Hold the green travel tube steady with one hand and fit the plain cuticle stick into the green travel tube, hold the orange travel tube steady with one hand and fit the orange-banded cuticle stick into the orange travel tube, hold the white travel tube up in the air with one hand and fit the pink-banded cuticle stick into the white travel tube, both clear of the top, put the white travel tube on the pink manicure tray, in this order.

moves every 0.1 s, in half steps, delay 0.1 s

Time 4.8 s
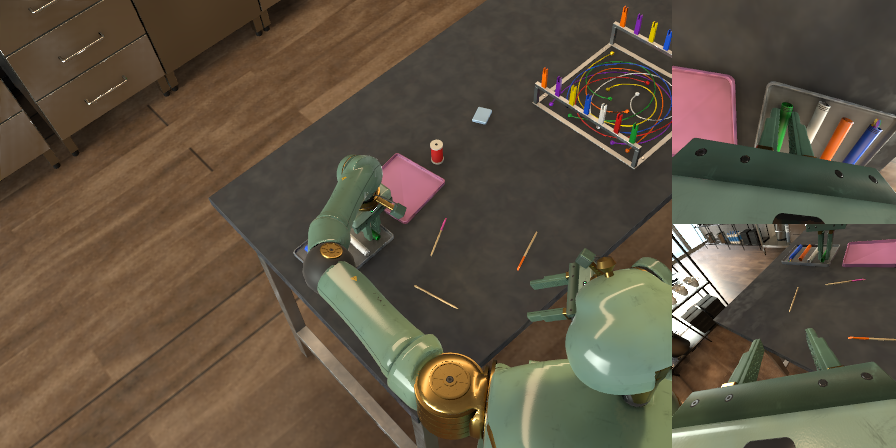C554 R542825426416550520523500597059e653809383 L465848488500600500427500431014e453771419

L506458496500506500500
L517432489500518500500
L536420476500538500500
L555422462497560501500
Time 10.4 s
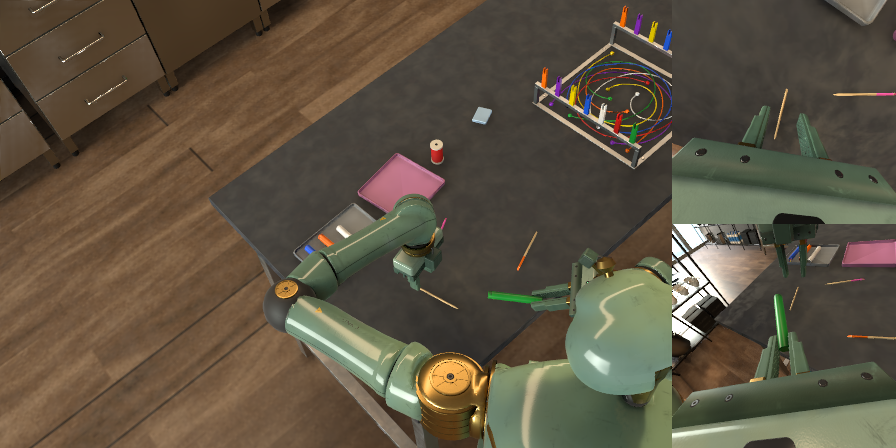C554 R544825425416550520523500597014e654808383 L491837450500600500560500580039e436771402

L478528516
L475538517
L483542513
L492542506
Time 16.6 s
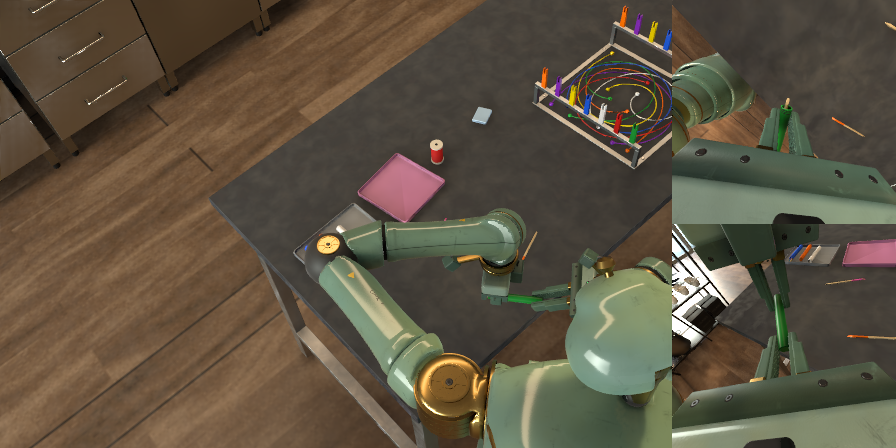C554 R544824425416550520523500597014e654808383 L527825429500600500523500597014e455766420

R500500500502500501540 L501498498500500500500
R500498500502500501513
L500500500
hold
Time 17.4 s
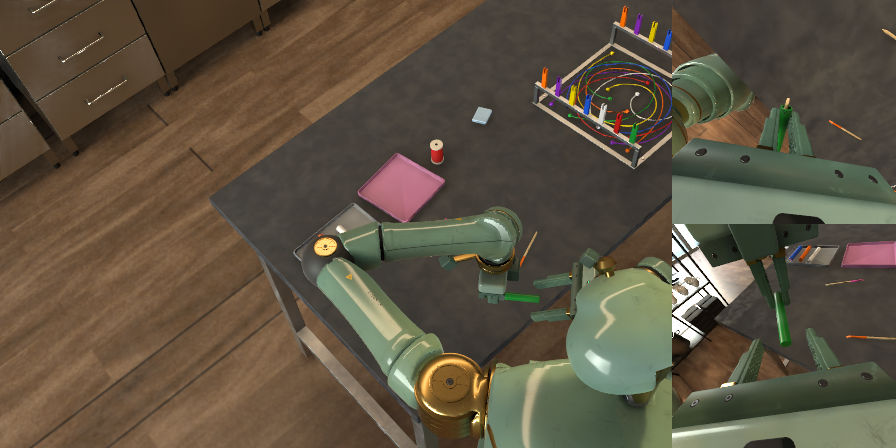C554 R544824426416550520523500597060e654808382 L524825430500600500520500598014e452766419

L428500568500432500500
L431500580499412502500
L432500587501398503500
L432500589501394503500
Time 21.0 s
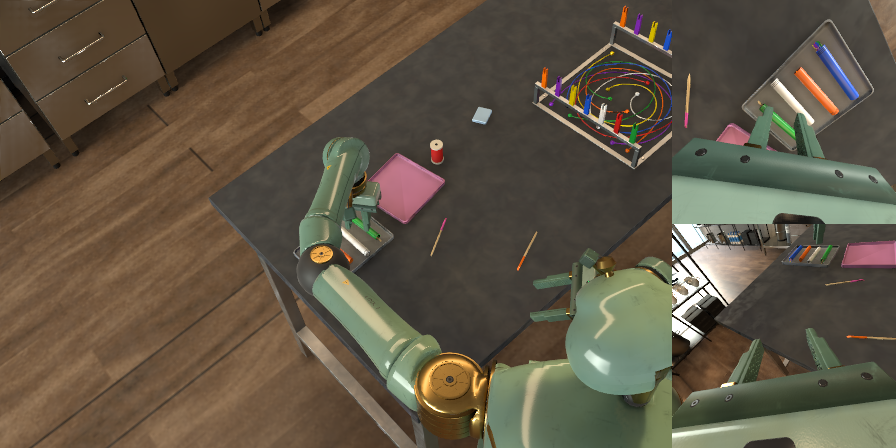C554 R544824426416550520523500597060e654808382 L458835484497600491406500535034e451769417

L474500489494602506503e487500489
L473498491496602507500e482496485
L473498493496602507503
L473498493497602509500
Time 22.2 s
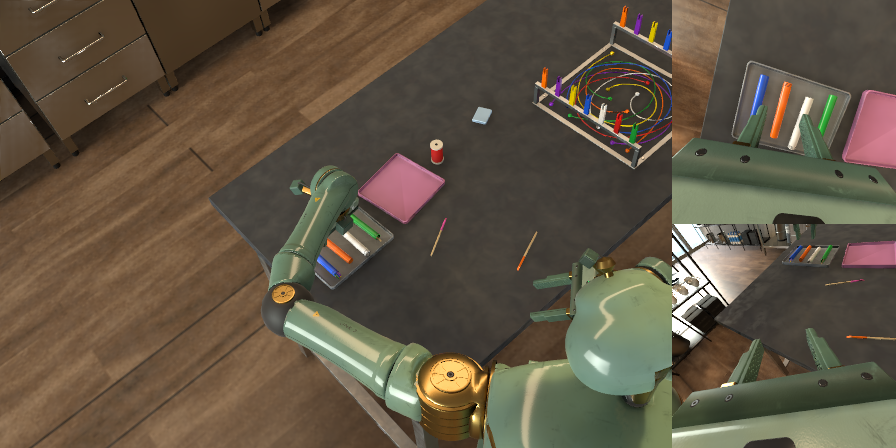C554 R544824426416550520523500597060e654808382 L443835481482597518572500570046e435771401

L501498498500502500500
hold
hold
L500500500
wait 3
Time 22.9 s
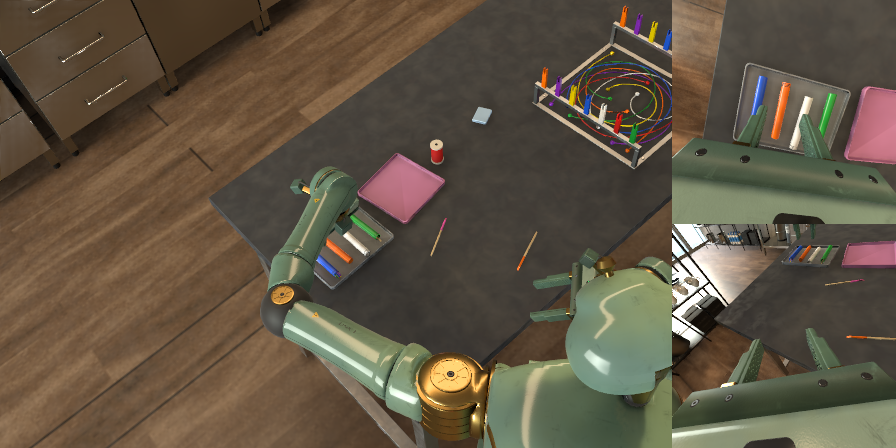C554 R544824426416550520523500597060e654808382 L443835481482597519573500568046e435771400

L494504504500500500494
L486514510500500500484
L479526518
L476536521
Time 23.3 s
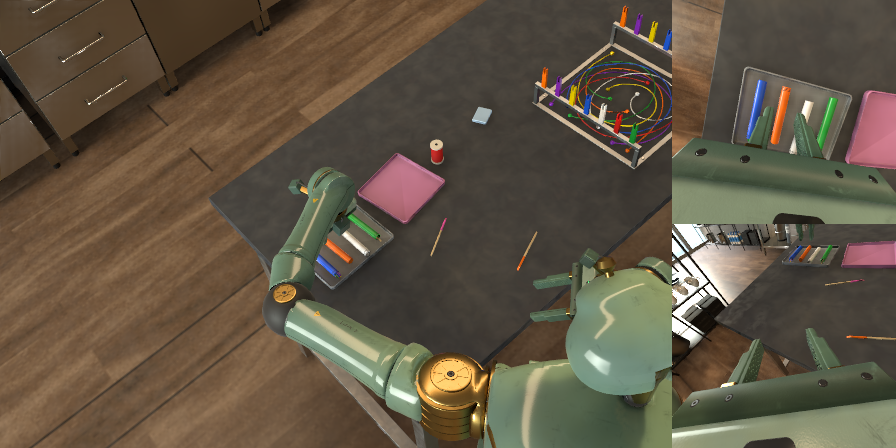C554 R544824426416550520523500597060e654808382 L441837482482597518573500568030e436772401

L484542516
L491540508e510508514
L497530501
L498516499
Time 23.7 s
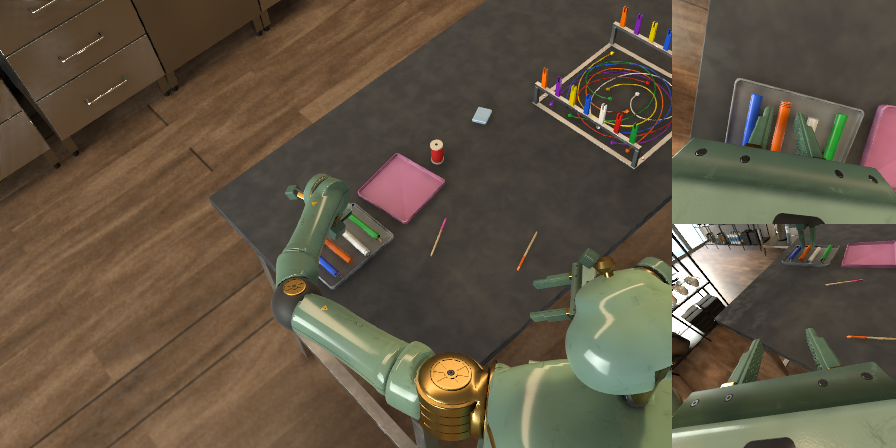C554 R544825426416550520523500597060e654808382 L438846485482597518573501568030e439775405

L501506498
hold
hold
hold
L500500500500500500470
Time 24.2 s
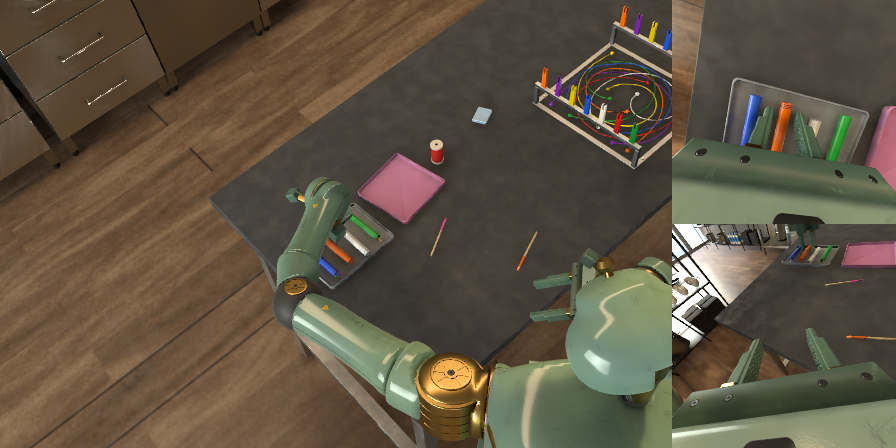C554 R544824426416550520523500597060e654808383 L438847485482597519573500568030e439775405

hold
hold
L501498498
L501492498
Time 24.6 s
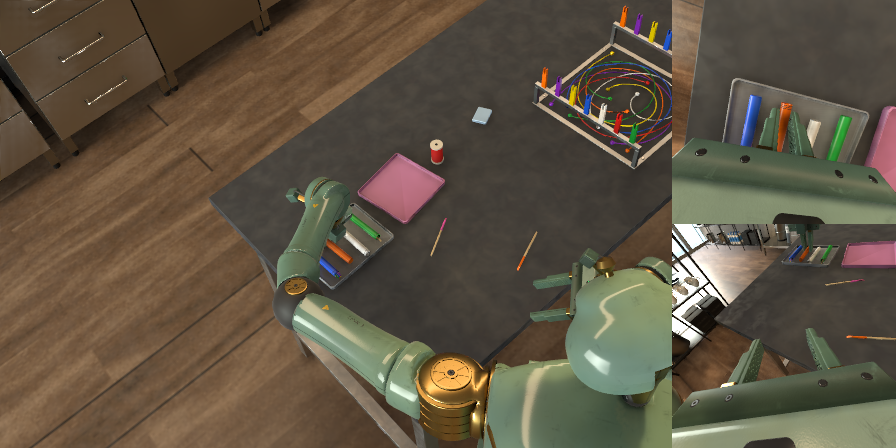C554 R544824426416550520523500597060e654808383 L438848485482597519573500568014e439775405

L500480500
L507458498500498500500
L519432494500496500500
L541420484500492500500
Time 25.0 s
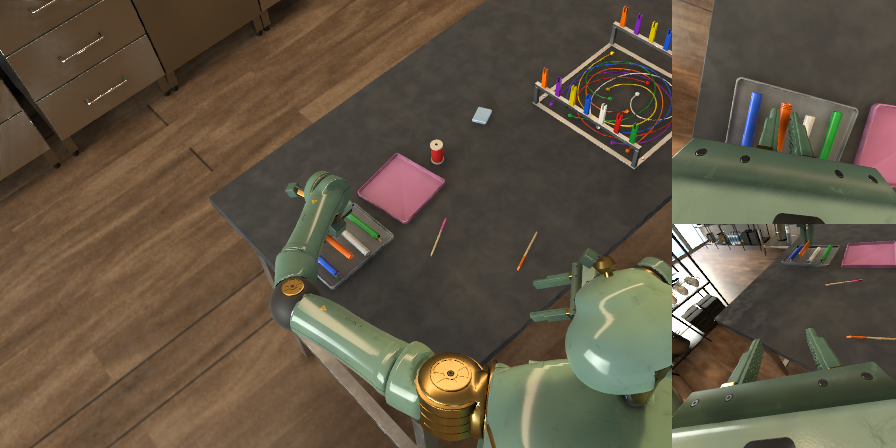C554 R544824426416550520523500597060e654808383 L439841485482597519573500569014e438774404

L569422477498488499500
L593438468498484499500
L608462461498480499500
L612484451498480499500
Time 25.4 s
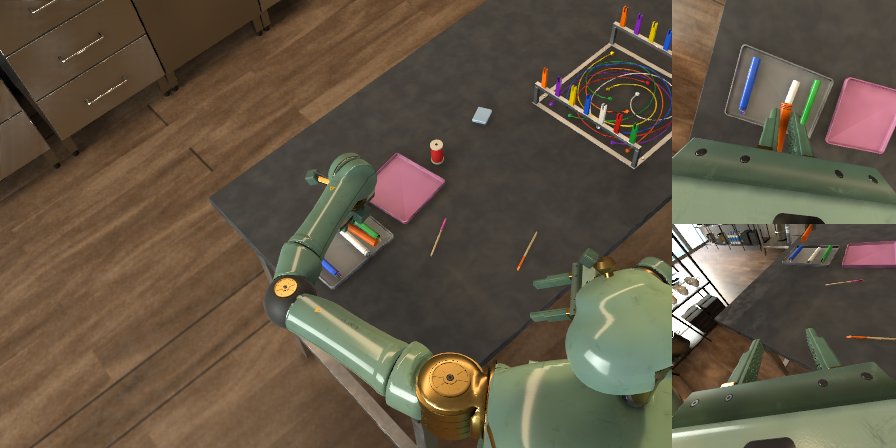C554 R544824426416550520523500597060e654808383 L456826480480596518565500576014e437769403

L612496445498480499500e516488520
L609500440498478499500
L607500435498478499500
R501500498 L604502430498478499500
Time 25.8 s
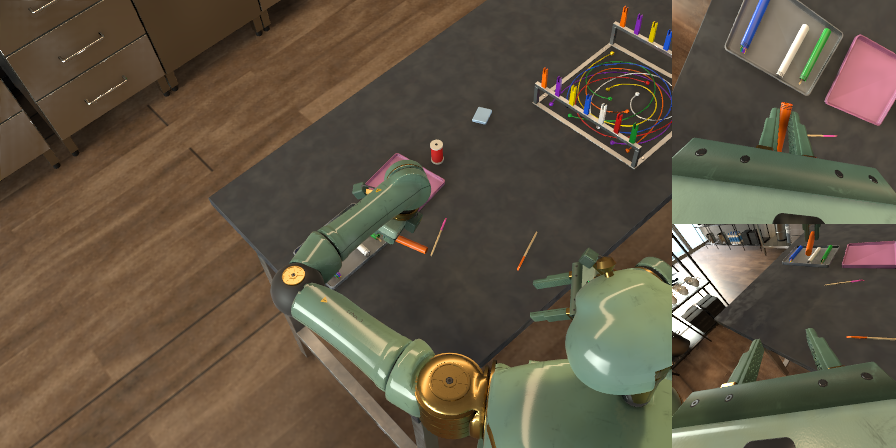C554 R544824426416550520523500597060e654808382 L480824468478596514552499585014e440767407

L600500424498478499500
L595500418496480499500
L594500416496480499500
L589500412498480499500
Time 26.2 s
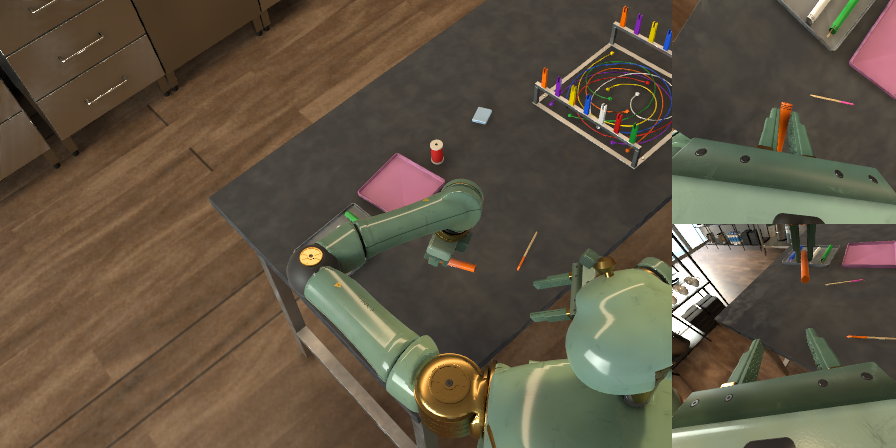C554 R544825425416550520523500597060e654808382 L501824451476597510539500592014e447765414

L583500412498480499500
L578500419498482499500
L573500434498486499500
L560500453
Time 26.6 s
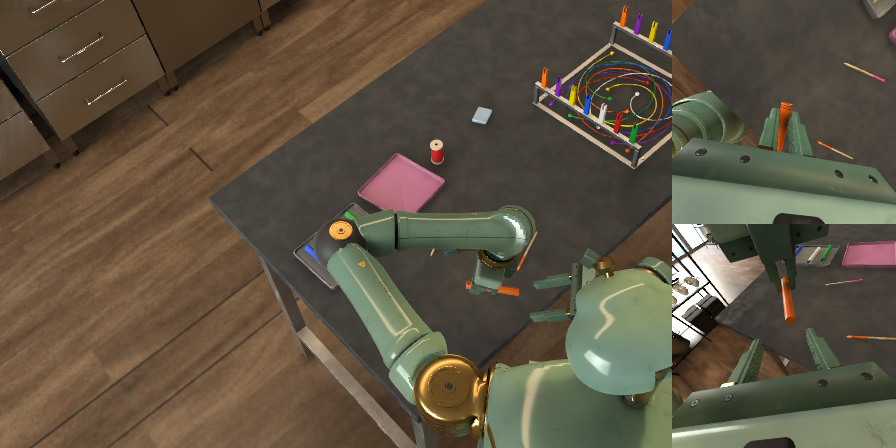C554 R544824425416550520523500597060e654808382 L519824434475596507526499597014e460760423

L543500474498496499500
L523500489498498499500
hold
hold
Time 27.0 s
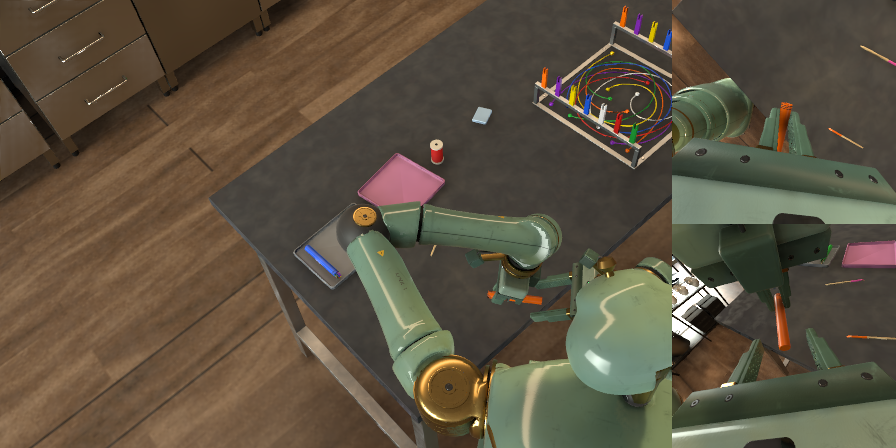C554 R544825426416550520523500597060e654808382 L527824429474597506523500597014e469758428

L501500498
hold
hold
hold
R498500499500500500460
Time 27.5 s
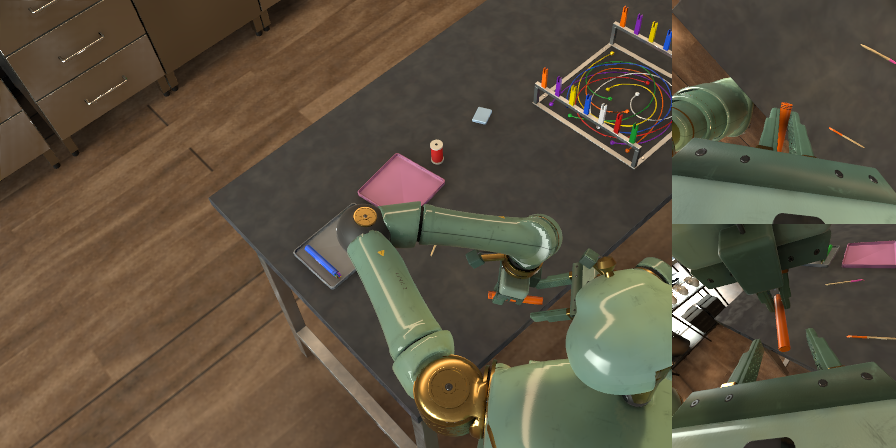C554 R544824426416550520523500597060e654808382 L527825429475597506523500597014e470758428

R500500500500500500460
R501498498500500500460
R501498498500500500480
hold
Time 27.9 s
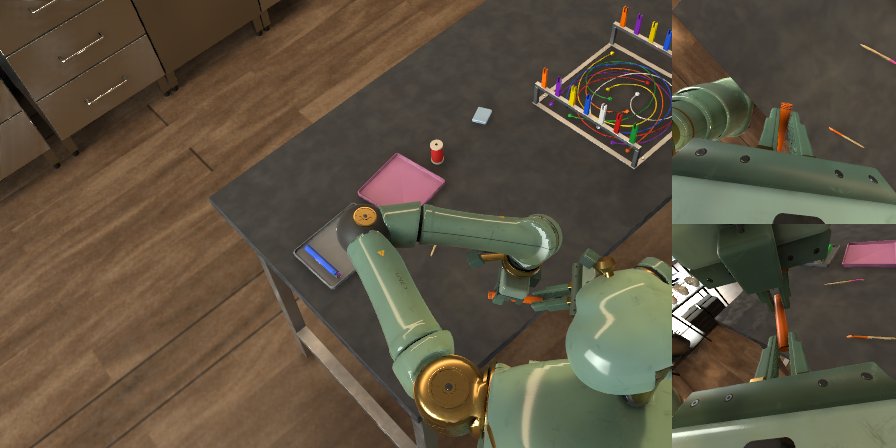C554 R544825425416550520523500597014e654808382 L527824429475597506523500597014e470758428

hold
L500500500500500500522
hold
hold
hold
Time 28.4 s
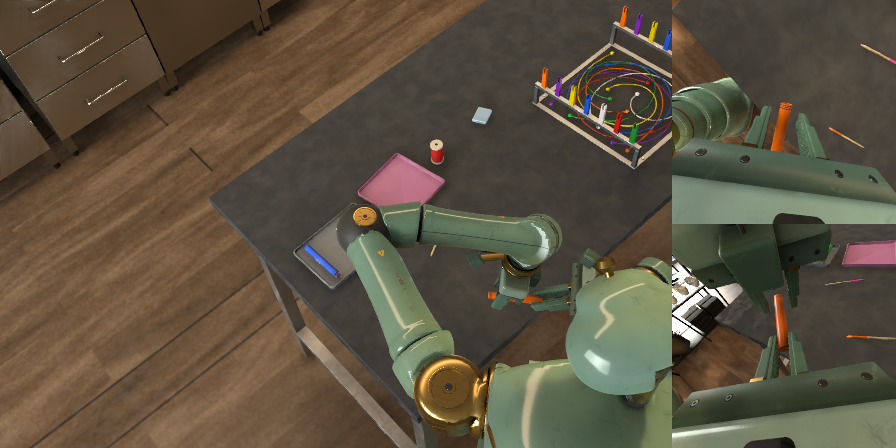C554 R544824425416550520523500597014e654808382 L527825429475597506523500597036e470758428

R504500499 L491500501
R511500498 L479500506500498500500
R523498493 L473498518499486497500
R538498488 L475498536500466494500
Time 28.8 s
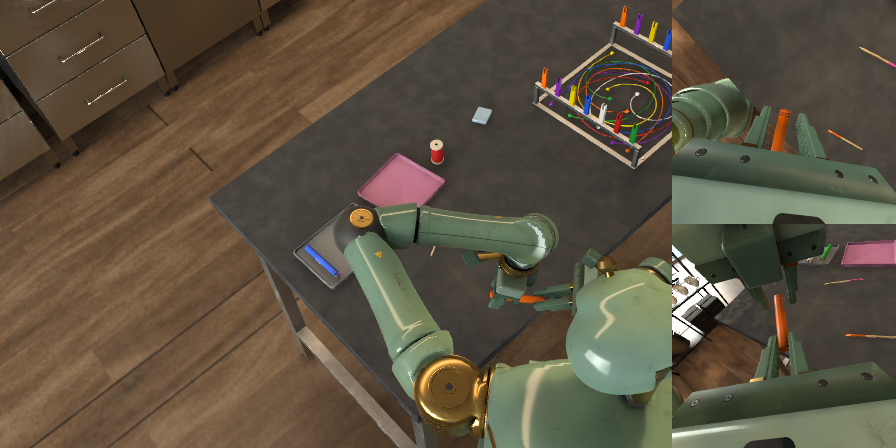C554 R545825425416550520523500597014e655808382 L525825430475597506523500597036e467758427

R544500488 L498500554500444487503
R542500489 L538500568501422484500
R530500493 L567500578506406483500
R516500497 L579502584510400482500
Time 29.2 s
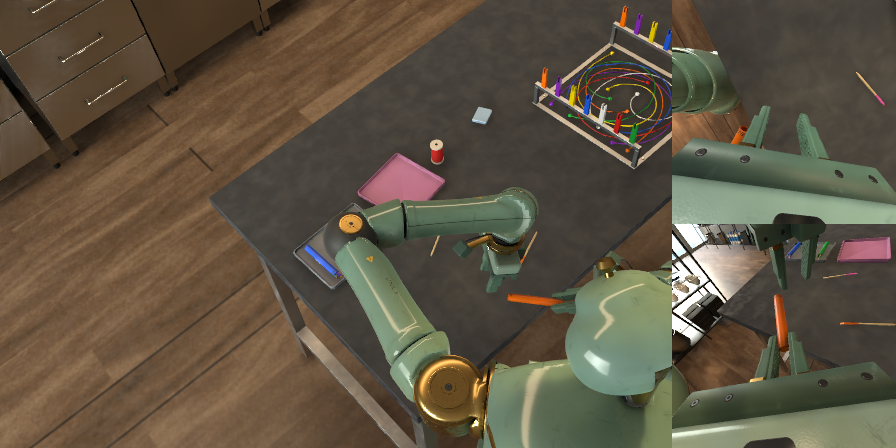C554 R554824423416550520523500597014e663807377 L526825441483598496482500598039e465759426

R505500498 L574510580512406483500
L562522567511422485500
L543534546510444489500
L525544525508468494500
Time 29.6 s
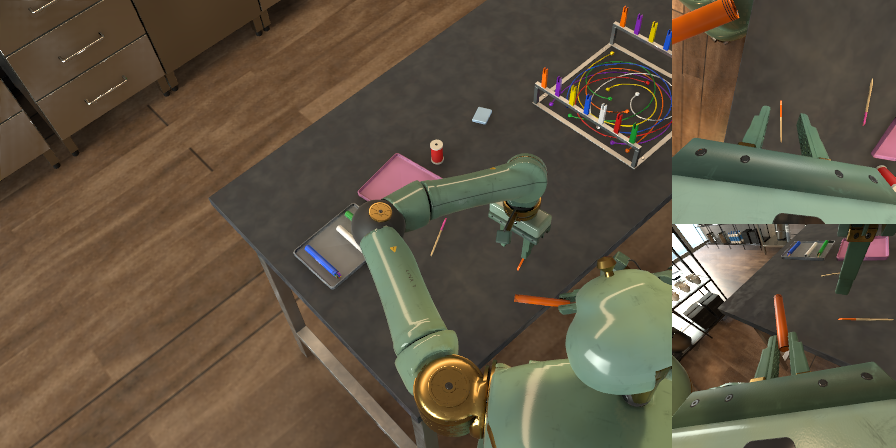C554 R556825423416550520523500597014e664806375 L541827458497600496423500564039e477760431

L513540511505486498500
L506528502
L503516499
L501506498
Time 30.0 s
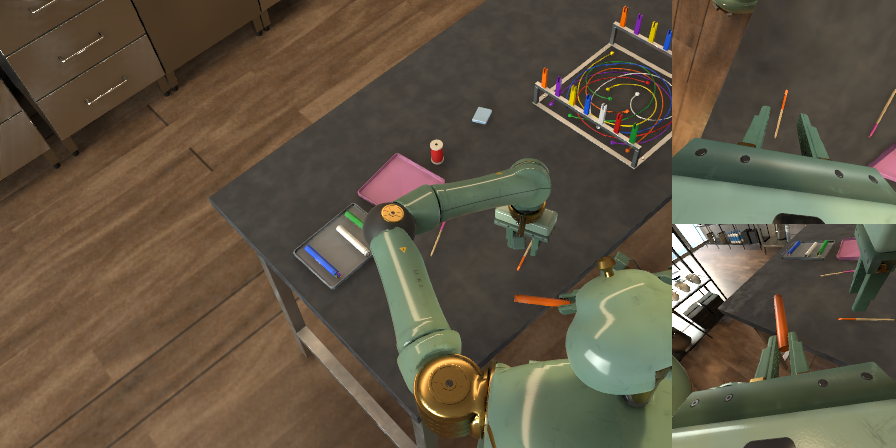C554 R556825423416550520523500597014e664806375 L545836462500600499414500551039e480764432

hold
hold
hold
L500500500500498500500
hold
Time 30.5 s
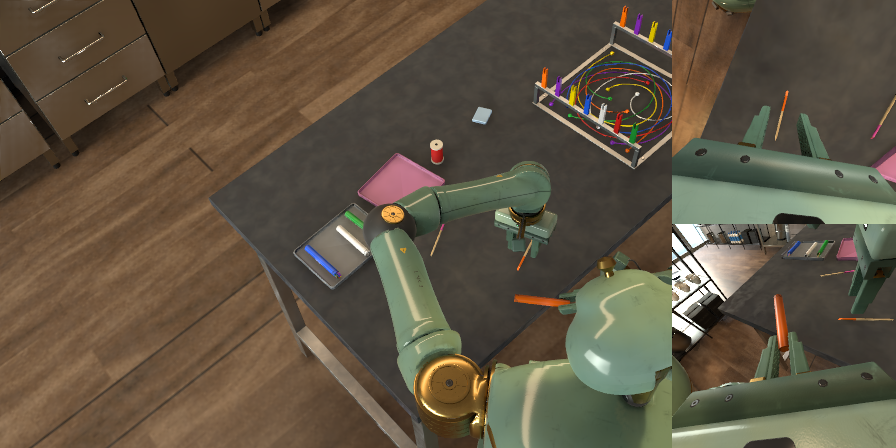C554 R556825423416550520523500597014e664806375 L545837462500600500414500551039e480765432

hold
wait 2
L496504492500500500495
L491512484500500500483
L486526478
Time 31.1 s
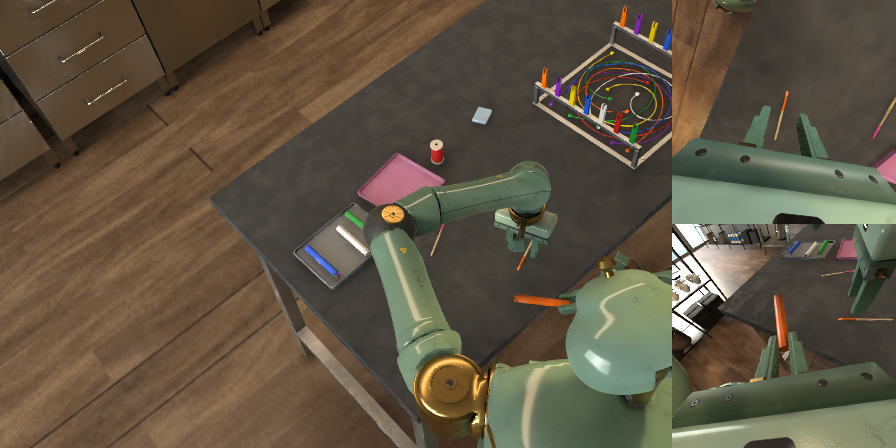C554 R556825423416550520523500597014e664806375 L544837461500600500414500551034e480765432

L485538476
L489542482
L495540490
L499530496
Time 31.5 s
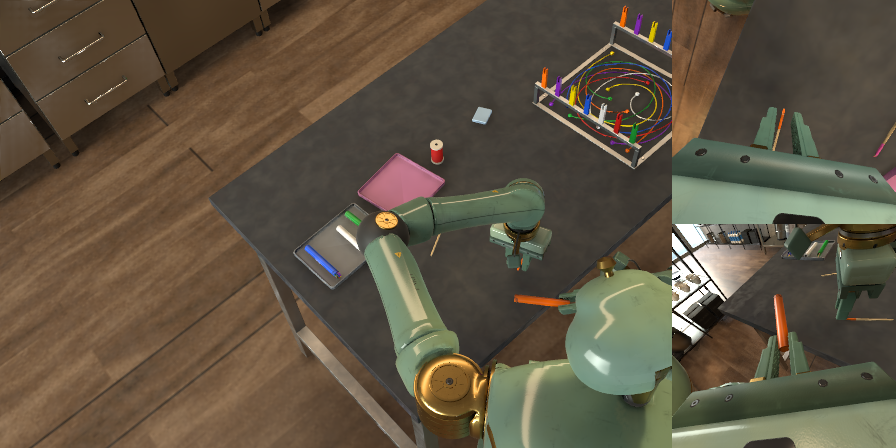C554 R556825423416550520523500597014e664806375 L542845457500600500414500551022e477769431

L501518498500500500497
L500508500500500500497
hold
hold
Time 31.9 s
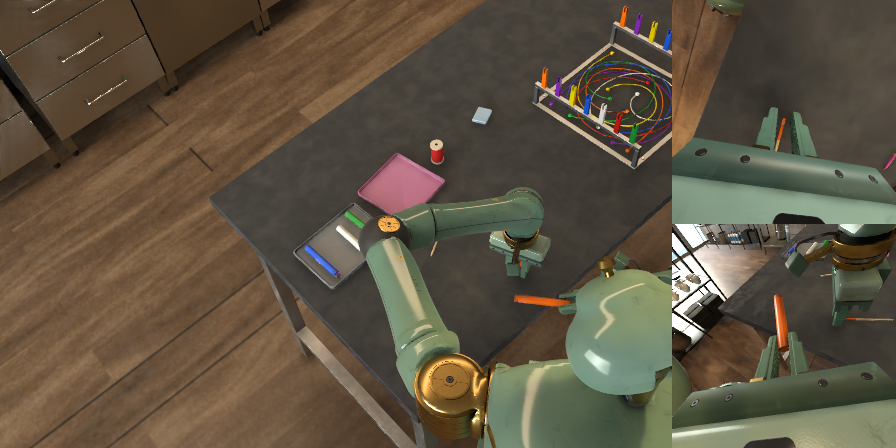C554 R556825423416550520523500597014e664806375 L542850457500600499414500551019e477772431

hold
hold
L498500499502500501481
hold
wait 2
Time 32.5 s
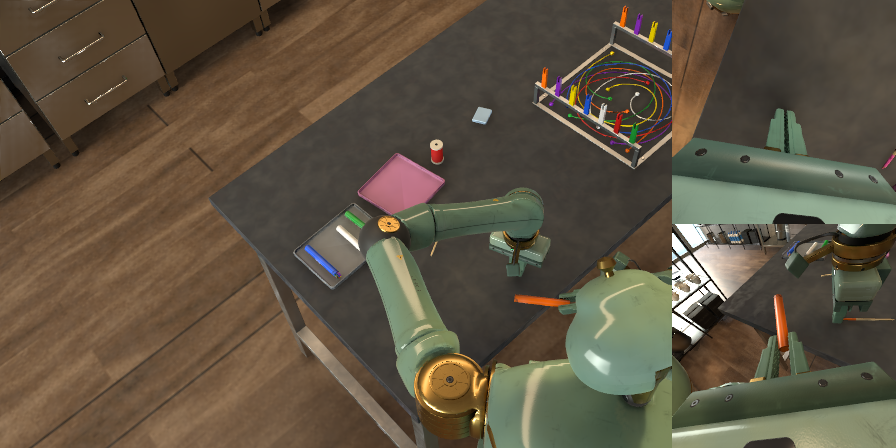C554 R556825423416550520523500597014e664806375 L541850457500600500414499551003e477772431

R496498501 L501492498
R489498502 L501480498
R475500504 L492458497500506500500
R459500507 L480432495498514499500
R454500510 L458416492498528499500
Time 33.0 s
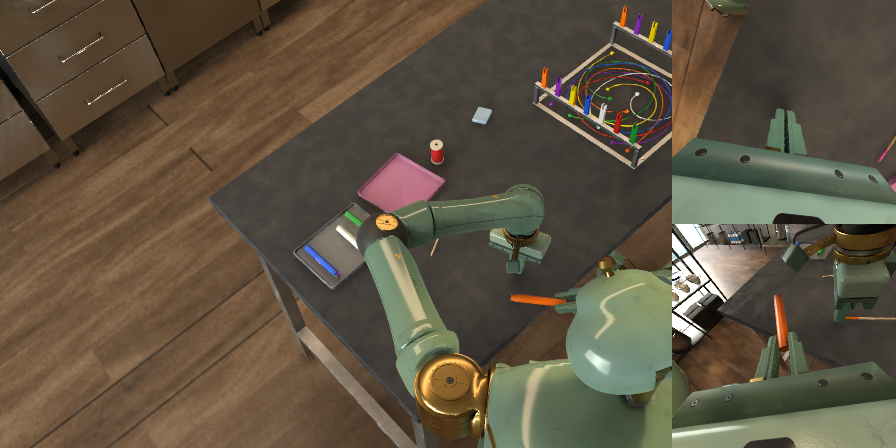C554 R553825423416550520523500597014e662807377 L541845457500600500415499552003e476769431

R459500509 L431414485500546500500
R470498507 L409428475500564500500
R484498503 L393452466499576502500
R494498500 L385476459499582504500
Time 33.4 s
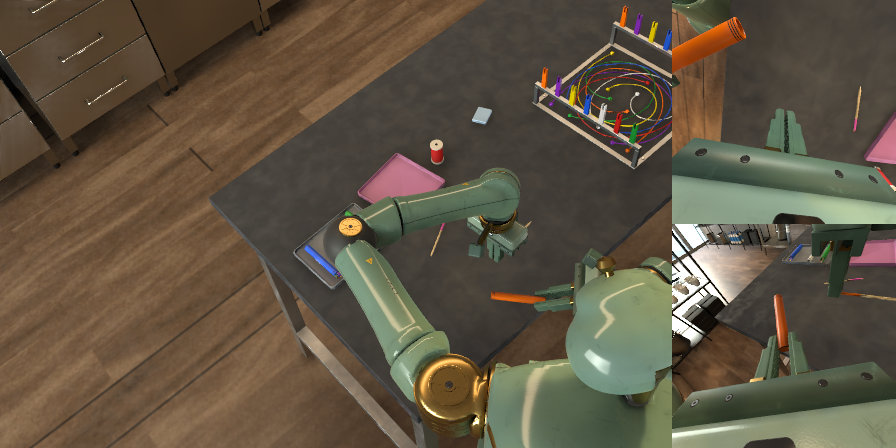C554 R544825426416550520523500597014e655808382 L527827454501600501437500577003e460762424

L387490453499584502500
L396498452497578501500
L406500453499570504500
L429500461499556502500
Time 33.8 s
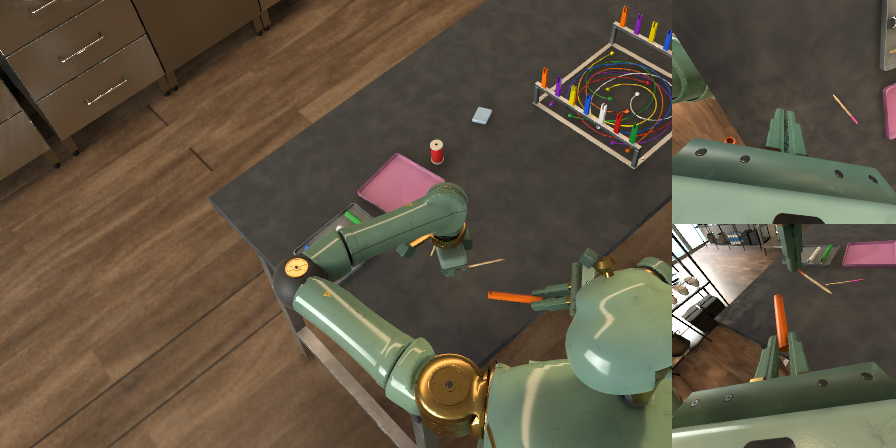C554 R544825426416550520523500597014e654808382 L503824444501600500493500600003e440764407

L452500473499536502500
L474500485499520502500
hold
hold
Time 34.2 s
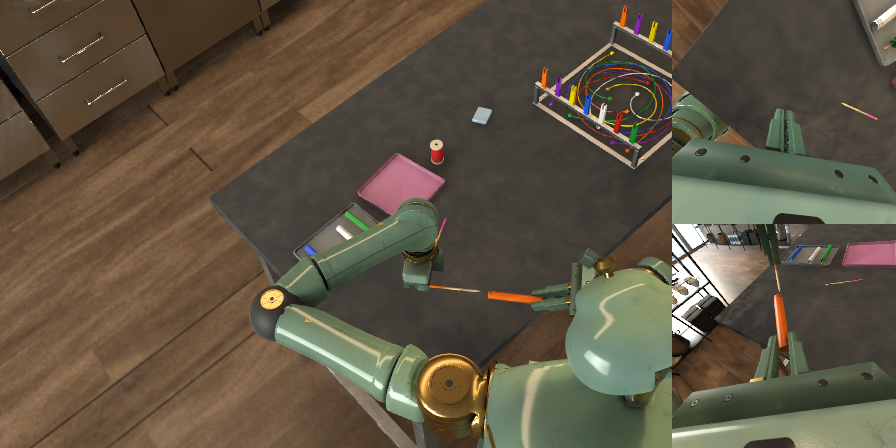C554 R544825426416550520523500597014e654808382 L491824438500600500523500597003e432765396

hold
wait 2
L501500498
L505500498
L515500494
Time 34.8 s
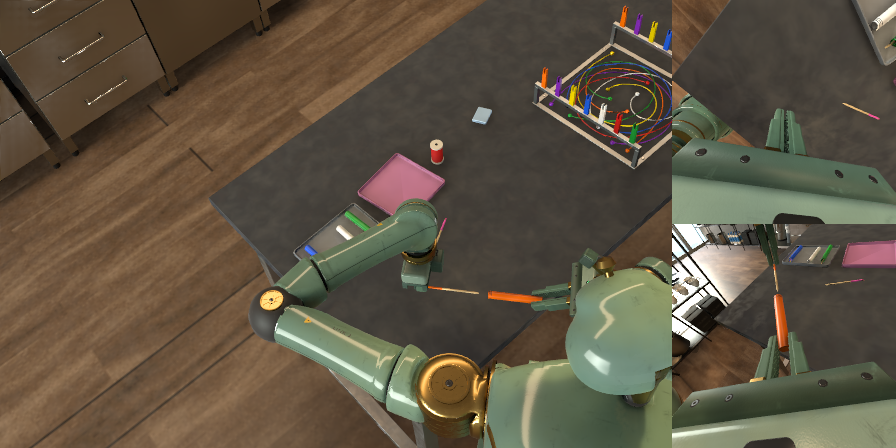C554 R544825426416550520523500597014e654808382 L491824438499600500523500597003e432766396

L527500490
L540500488
L551500488499500497500
L555498487e526490536
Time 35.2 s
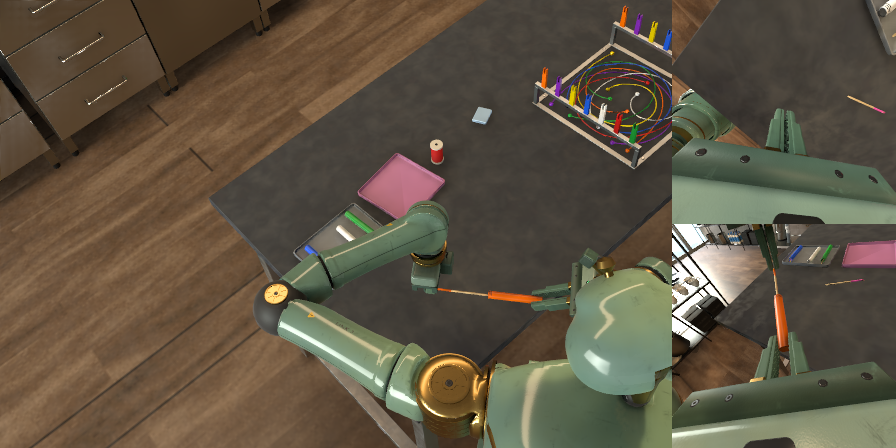C554 R544825426416550520523500597014e654808382 L497825436499600500523500597003e434765399

L556498485
L558498486
L556500485500500500500
R500500500 L549500487
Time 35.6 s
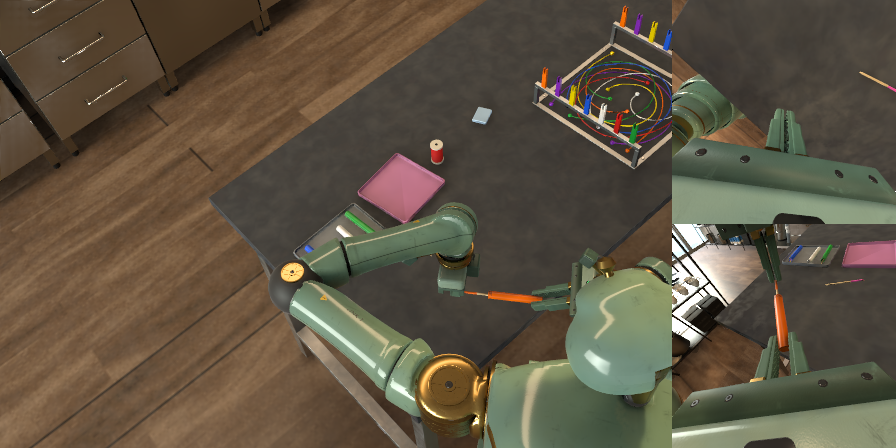C554 R544825426416550520523500597014e654808382 L509824433500600500523500597003e441764408

L542498489
L530498491
L519500494
L510500497
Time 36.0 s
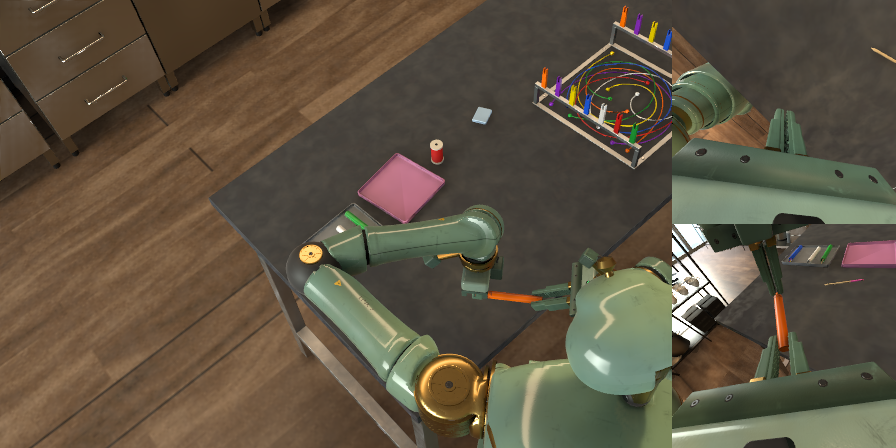C554 R544825426416550520523500597014e654808382 L519824431500600500523500597003e448763415

hold
hold
L501498498500500500533
hold
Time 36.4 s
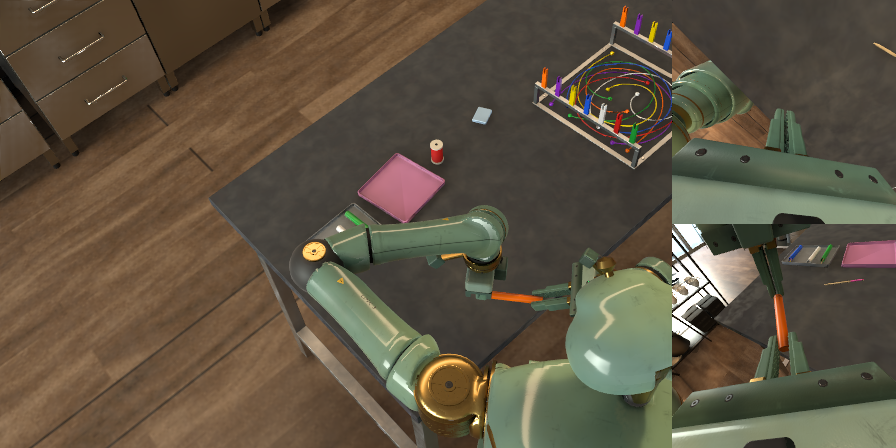C554 R544825426416550520523500597014e654808382 L520825431500600500523500597003e449763416

hold
hold
L501500498
L512500496
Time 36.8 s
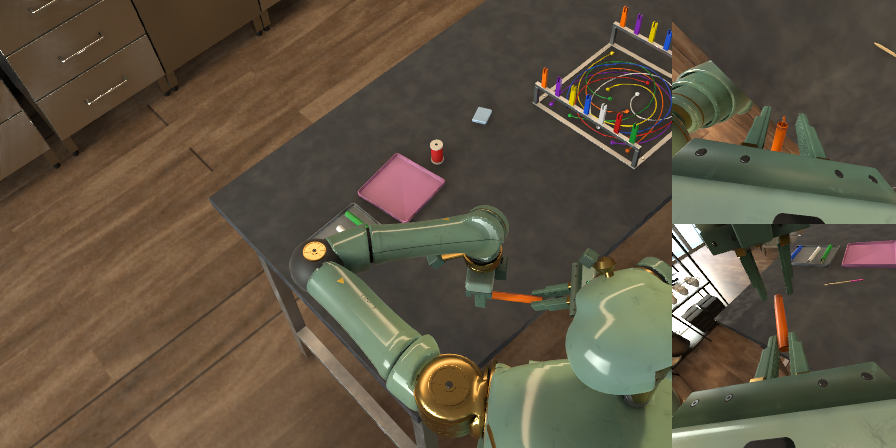C554 R544825426416550520523500597014e654808382 L520824431500600500523500597036e449763416

L528502493
L534502493
L530502491500500500464
L519502494
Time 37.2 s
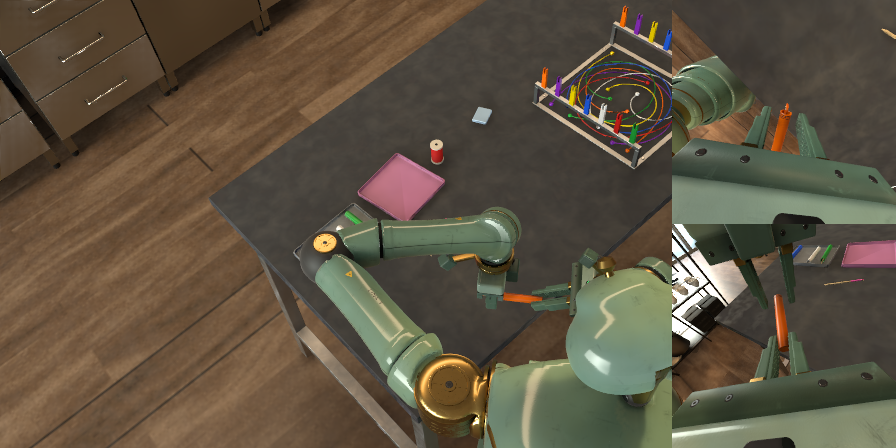C554 R544825426416550520523500597014e654808382 L526825430500600500523500597035e453763419

hold
hold
R497498501500502500540
R497498501500502500540
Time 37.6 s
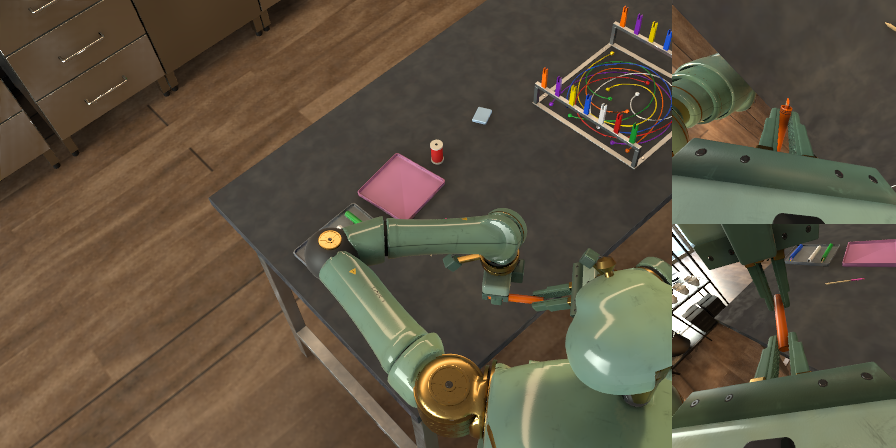C554 R544825426416550520523500597014e654808382 L527825429500600500523500597014e455763421

R498498499500500500537
hold
R500500500
hold
L496498501
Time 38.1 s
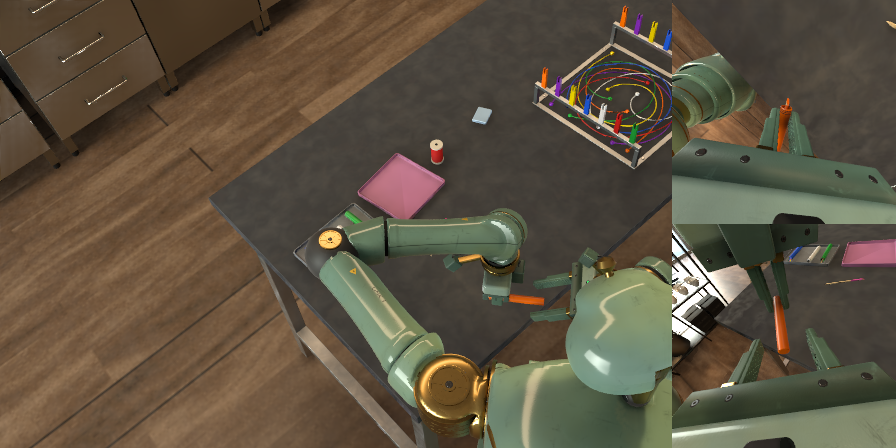C554 R544825426416550520523500597060e654808383 L527825429500600500523500597014e455763421

L480498510
L459498522500504500500
L433500541500508500500
L415500562500512500500
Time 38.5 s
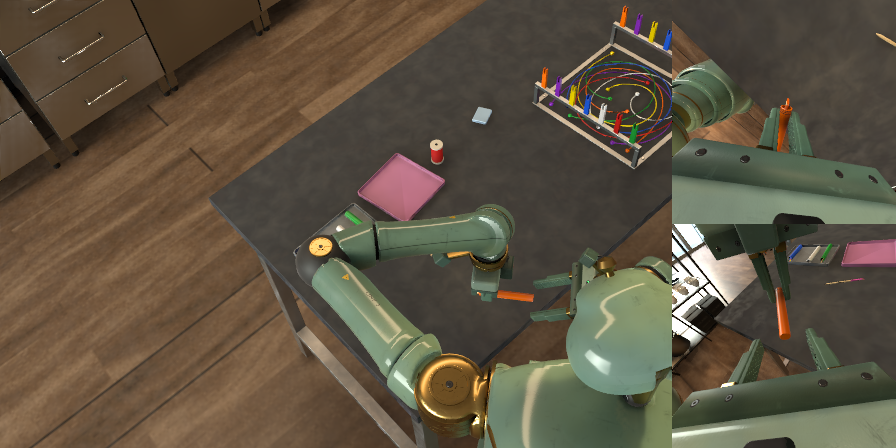C554 R544825426416550520523500597060e654808383 L521825433500600500525500597014e451763418

L407500580502518501500
L406500590502522501500
L401498591502522501500
L399498586502522501500
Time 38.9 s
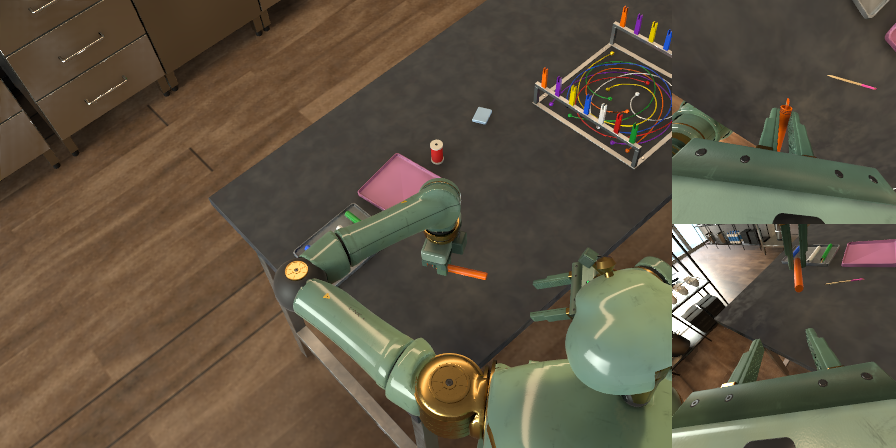C554 R544825426416550520523500597060e654808383 L500825451501600499539501592014e442766409

L394498582502524501500
L389500576503524503500
L387502571503524503500
L384508566502524501500e503502503
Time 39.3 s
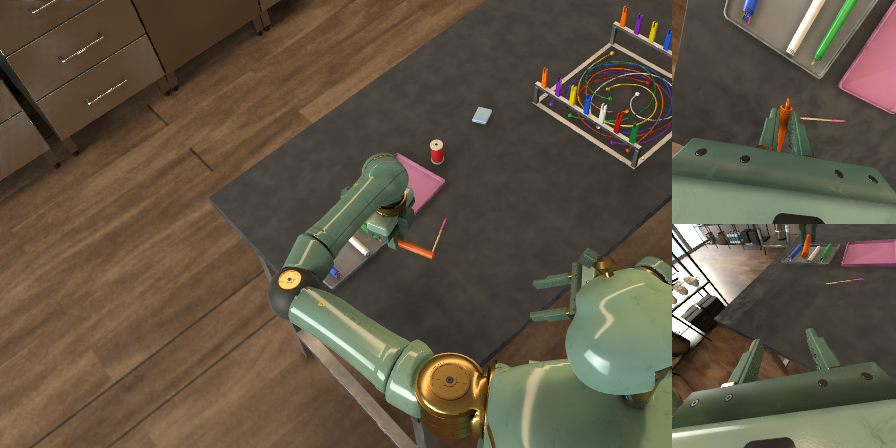C554 R544825426416550520523500597060e654808383 L476825468500600499554501584014e439767406

L380520561502524501500
L379536556503522503500
L394556544503520503500
L415568532504516501500
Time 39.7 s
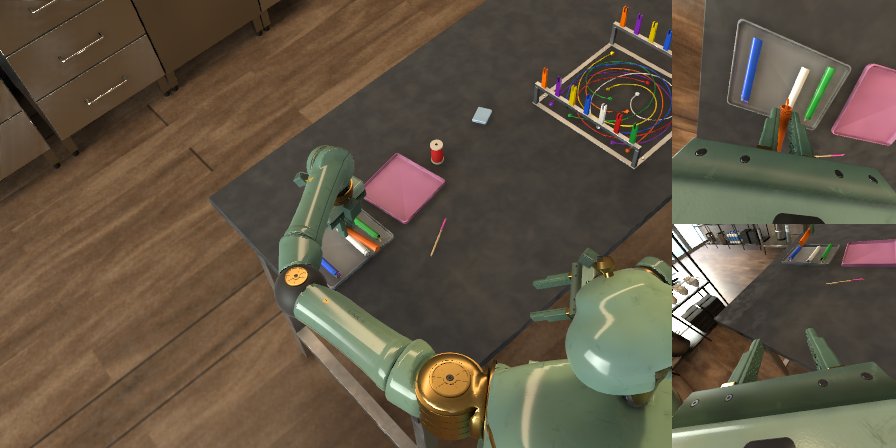C554 R544825426416550520523500597060e654808382 L450832480501600499568500573014e441770408

L444568521503510503500
L471558511503506503500
L488542504
L499526502
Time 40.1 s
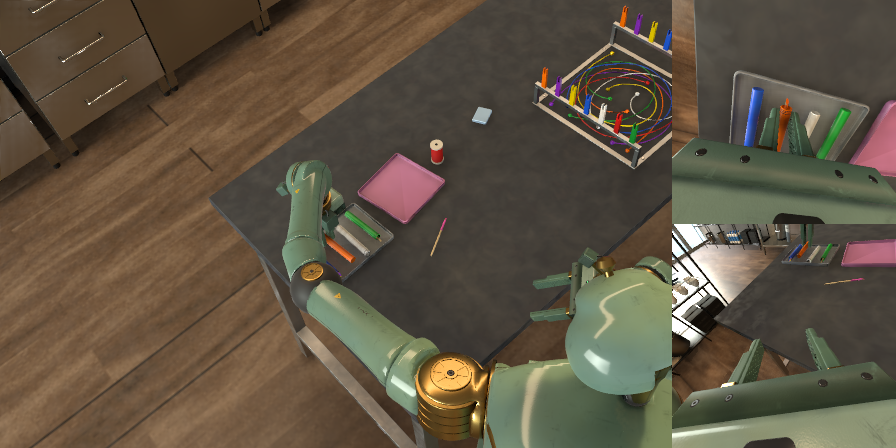C554 R544825426416550520523500597060e654808382 L439846484500600500573500568014e446776413

L502510501
hold
hold
L501500498
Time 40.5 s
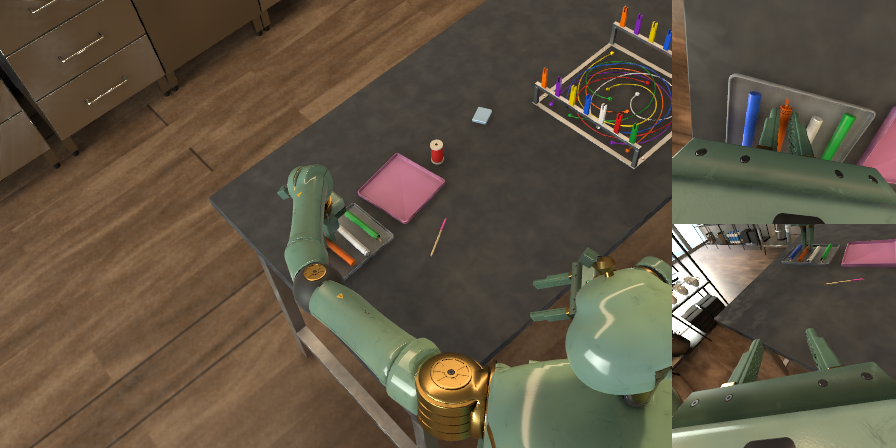C554 R544825426416550520523500597060e654808383 L439848484500600500573500568014e447778413

hold
hold
hold
hold
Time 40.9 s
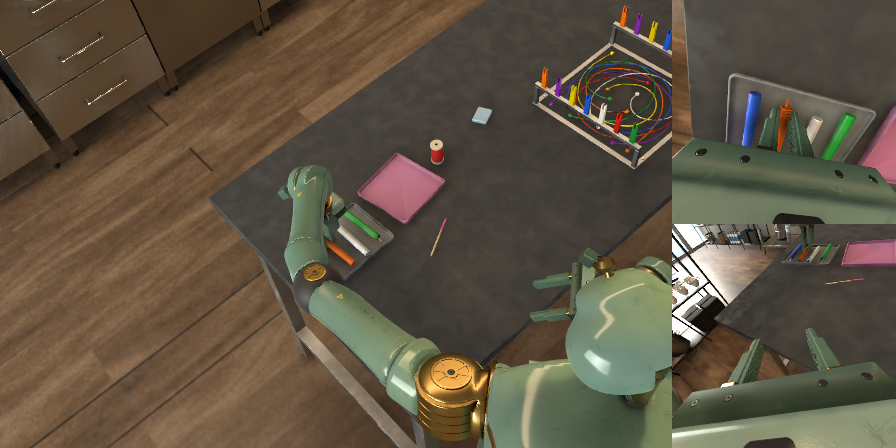C554 R544825426416550520523500597060e654808382 L439848484500600500573500568014e447778413

hold
hold
hold
hold
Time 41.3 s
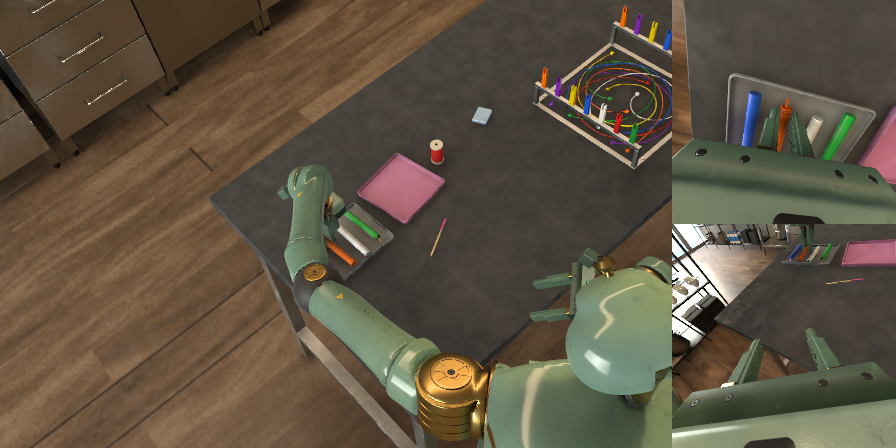C554 R544825426416550520523500597060e654808382 L439848484500600500573500568014e447778413

hold
hold
hold
hold
